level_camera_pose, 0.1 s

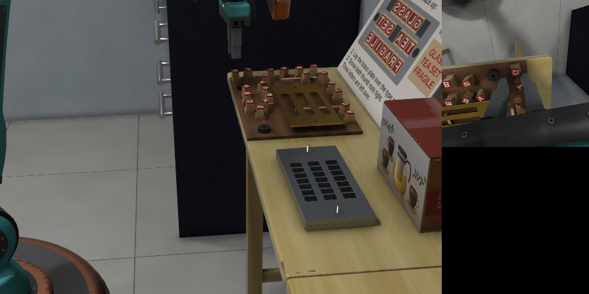R 22 524 1487, 0 100 0, -20 0 98, 23. Camera 606, -1 46 89, 100 2 0
R506631622500600500480500598023

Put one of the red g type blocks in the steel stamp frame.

R506635622
